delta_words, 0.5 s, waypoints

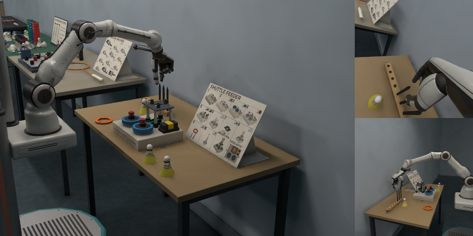R -104 681 2494, -1 100 -1, 35 2 94, 27, tips 21 33 176, 21 101 178, 9 62 105, -14 57 93, -30 56 84. Base. Camera 875, 0 35 94, 100 0 0

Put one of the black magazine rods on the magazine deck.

R right 1 down 40 away 9 tipaway 1 cw 1 tipright 1 open 2t500498500i499501500m500501501r500500501l499499501 B500500500
